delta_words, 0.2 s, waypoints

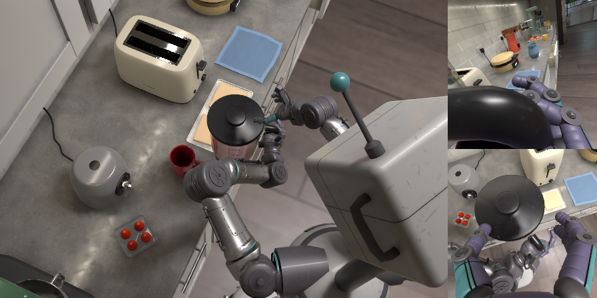R 134 1102 591, -56 72 42, 62 2 79, 66, tips 0 -39 96, 8 38 97, -8 38 97. L 171 1253 649, 7 1 100, 93 37 -7, 0, tips 0 -4 89, 8 23 32, -8 25 30. Camera 1519, 3 92 40, 100 -3 0

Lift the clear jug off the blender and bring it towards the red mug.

R left 11 near 1 tipnear 1 cw 3 tipright 2 open 1t500500500i500500501m500500501 L right 25 down 3 near 5 tipnear 1 cw 3 tipleft 2t500499499i500469481m500466483
